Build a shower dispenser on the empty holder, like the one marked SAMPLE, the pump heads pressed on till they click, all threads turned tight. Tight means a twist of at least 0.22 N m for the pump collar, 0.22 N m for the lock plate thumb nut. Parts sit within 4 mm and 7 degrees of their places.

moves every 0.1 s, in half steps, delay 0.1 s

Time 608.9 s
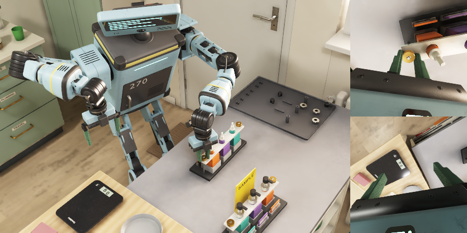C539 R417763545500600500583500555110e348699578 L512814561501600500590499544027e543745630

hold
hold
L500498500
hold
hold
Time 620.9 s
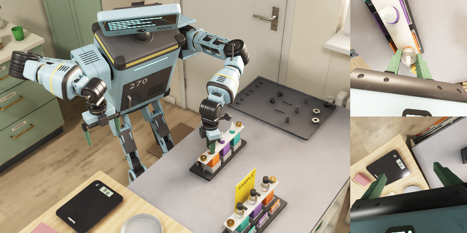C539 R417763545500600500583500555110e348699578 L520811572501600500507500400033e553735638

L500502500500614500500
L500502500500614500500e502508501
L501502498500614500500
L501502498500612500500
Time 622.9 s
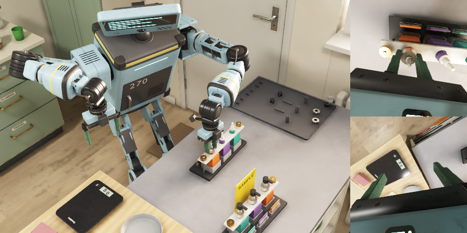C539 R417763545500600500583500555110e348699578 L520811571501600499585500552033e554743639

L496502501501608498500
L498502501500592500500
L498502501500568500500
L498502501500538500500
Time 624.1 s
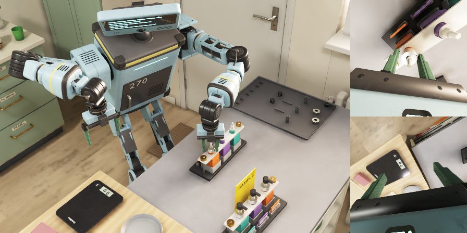C539 R417763545500600500583500555110e348698578 L520811571501600499600499509042e554743639

L500500500500388500500
L500500500500388500500
L500500500499388502500e500492500
L502500501498388501500
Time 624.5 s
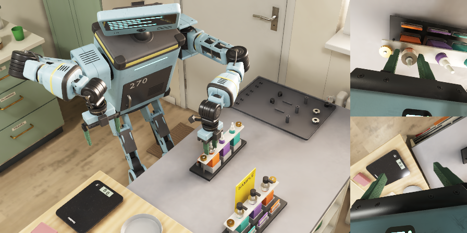C539 R417763545500600500583500555110e348699578 L520811571501600500560499580042e554743639

L502498501498388499500
L500500500500388500500
L498500499499388502500
L500500500499386502500e500492500
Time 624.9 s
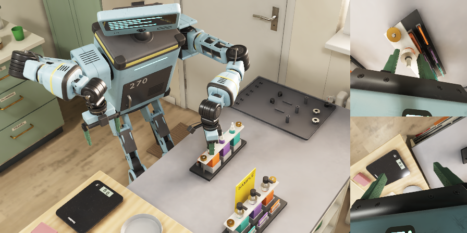C539 R417763545500600500583500555110e348699578 L520811572501600500470501595042e554742639

L502500501500388500500
L500500500500388500500
L500500500500388500500
L500500500500388500500
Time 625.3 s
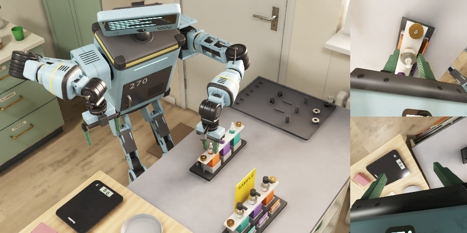C539 R417763545500600500583500555110e348699578 L520811572501600500408501540042e554740639

L500500500500388500500e498488499
L500500500499388502500
L500498500498388499500
L500498500500388500500
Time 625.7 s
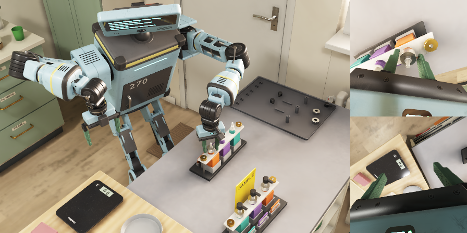C539 R417763545500600500583500555110e348699578 L520811572500600500409500458042e553738639

L500500500500388500500
L500502500500388500500e496488499
L500500500500390500500
L500498500500408500500
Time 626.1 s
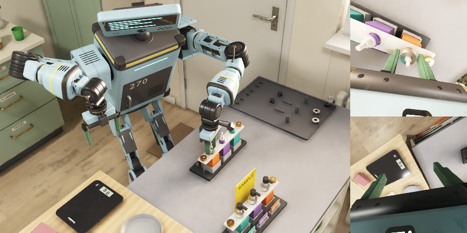C539 R417763545500600500583500555110e348699578 L520811572501600500471500404042e553736638

L500500500500436500460
L500502500500490500460
L500500500500542500460
L500500500500580500500
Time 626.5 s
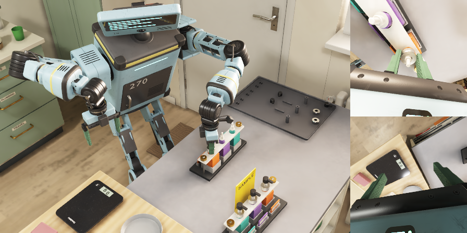C539 R417763545500600500583500555110e348699578 L520811572501600500504500400034e552736638

L500502500500602500500
L500502500500612500500
L501502498500614500500e500504500
L501502498500614500500
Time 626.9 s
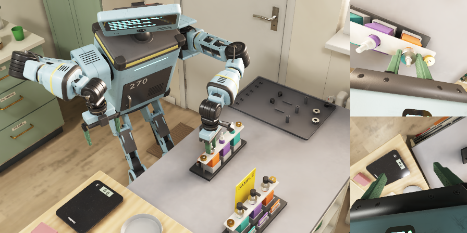C539 R417763545500600500583500555110e348699578 L520811572501600500430500428033e553738639

L501502498500612500500
L501502498501612498500
L501500498501614498500
L501500498501614498500
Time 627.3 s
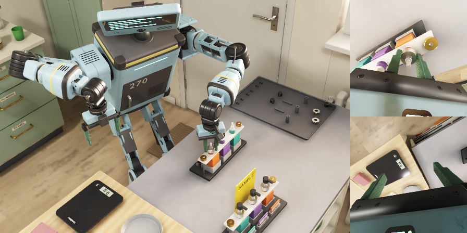C539 R417763545500600500583500555110e348699578 L520811572501600500400501505033e554740639

L501500498501612498500
L501500498501612498500e499502498
L501500498501612498500
L501500498500614500500
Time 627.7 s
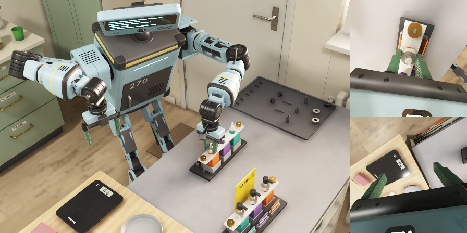C539 R417763545500600500583500555110e348699578 L520811572501600500430500572033e554741639

L500500500500614500500
L498500499500614500500
L498500499500612500500e500502500
L498500499500612500500
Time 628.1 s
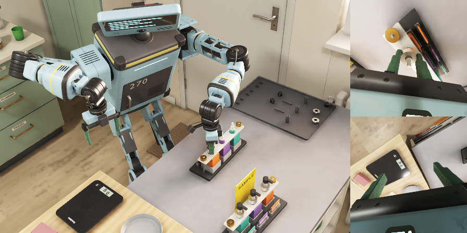C539 R417763545500600500583500555110e348699578 L520812572501600500519500598033e554742639

L500500500500614500500
L500500500501614498500
L500500500501614498500e498498499
L500500500500614500500
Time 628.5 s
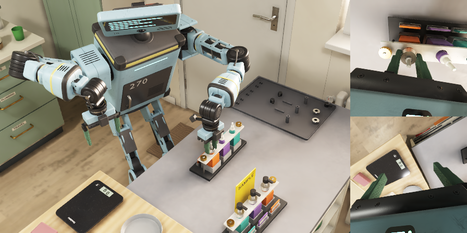C539 R417763545500600500583500555110e348699578 L520812572501600500586499551033e554743639

L500500500501610498500
L500500500501590498500
L500500500500568500500
L500500500501538498500
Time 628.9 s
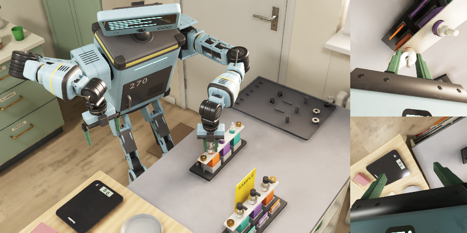C539 R417763545500600500583500555110e348699578 L520812572501600499599499485033e554744639

L500500500501514498500
hold
hold
L500500500500472500510
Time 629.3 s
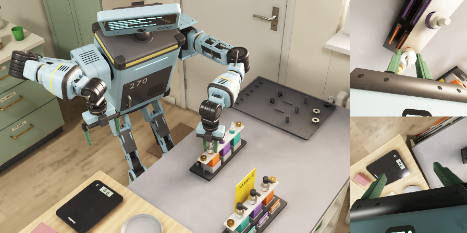C539 R417763545500600500583500555110e348699578 L520812572501600500595499468033e554744639

L500500500500444500509
L500500500500416500500e499492498
L500500500500398500500
L500500500500390500500
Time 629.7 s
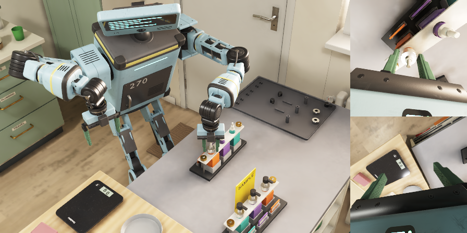C539 R417763545500600500583500555110e348699578 L520812571501600500600499506042e554744639

L500500500500386500500
L500500500500386500500
L500500500500386500500
L500500500498386499500e498490499
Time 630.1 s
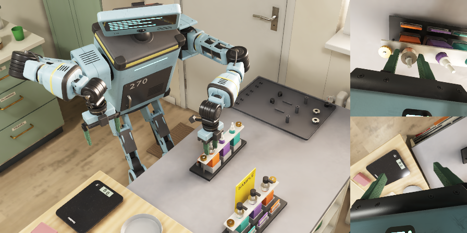C539 R417763545500600500583500555110e348699578 L520812571501600500562499579042e554743639

L500500500498388499500
L500500500500388500500
L500502500499386502500
L500500500498386501500
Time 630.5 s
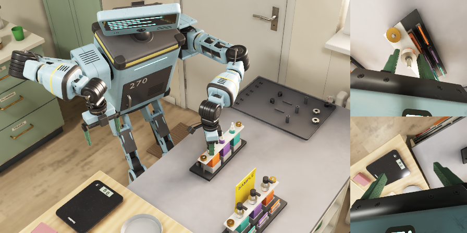C539 R417763545500600500583500555110e348699578 L520812572501600500481500598042e554742639

L500498500500388500500e498488499
L500500500500388500500
L500500500500386500500
L502500501500386500500
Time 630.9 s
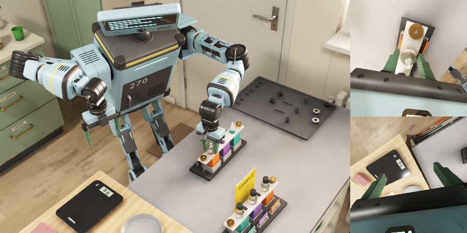C539 R417763545500600500583500555110e348699578 L520812571501600500414501551042e553740639

L502498501498386499500
L500500500498386499500
L500500500500388500500e497490497
L498500499499388502500
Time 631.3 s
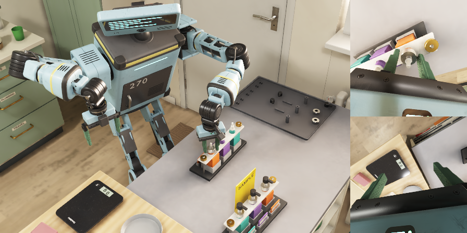C539 R417763545500600500583500555110e348699578 L520812572501600500405501467042e553740639

L500500500500386500500
L500500500500386500500
L500500500500390500500e496486499
L500500500500408500500
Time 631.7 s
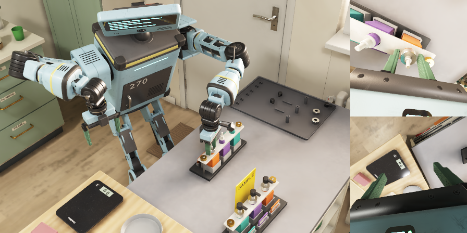C539 R417763545500600500583500555110e348699578 L520812571501600500472500404042e553737638

L500500500500436500460
L498500499500490500460
L500500500500542500460
L500500500500580500500
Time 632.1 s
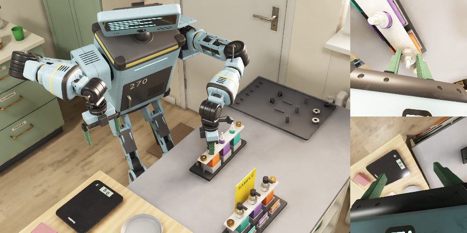C539 R417763545500600500583500555110e348699578 L520812572501600500500500400034e553737638

L500500500500602500500
L500500500500612500500
L500500500500614500500
L500500500500612500500e500502500
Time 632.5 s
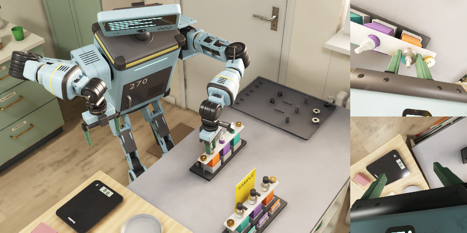C539 R417763545500600500583500555110e348699578 L520812572501600500431500428033e553739639

L500500500500612500500
L500500500501614498500
L500500500501614498500
L500500500501612498500
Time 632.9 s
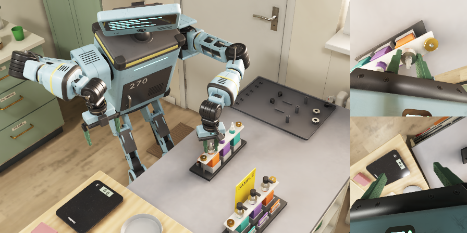C539 R417763545500600500583500555110e348699578 L520812572500600500400500504033e554740639

L500500500501612498500
L500500500501614498500
L500500500501614498500e499502498
L500500500501612498500
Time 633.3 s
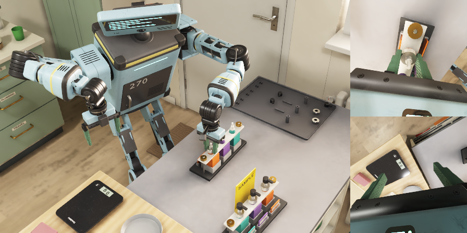C539 R417763545500600500583500555110e348699578 L520812572500600500437500578033e554742639

L500500500501612498500
L500500500501614498500
L500500500500614500500e500500500
L500500500500614500500
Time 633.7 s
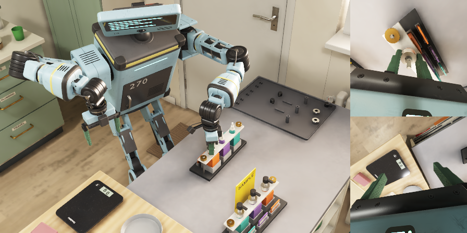C539 R417763545500600500583500555110e348699578 L520812572501600500517500598033e554743639

L500500500500614500500
L500500500500612500500
L500500500500612500500
L500500500500614500500
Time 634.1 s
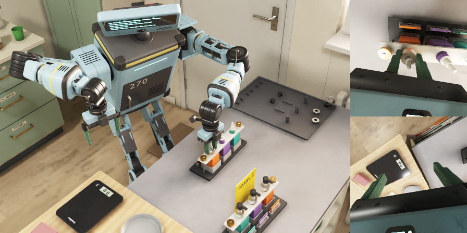C539 R417763545500600500583500555110e348699578 L520812572501600500586499552033e554744639

L500500500501610498500e498498499
L500500500501592498500
L500500500500568500500
L500500500500538500500
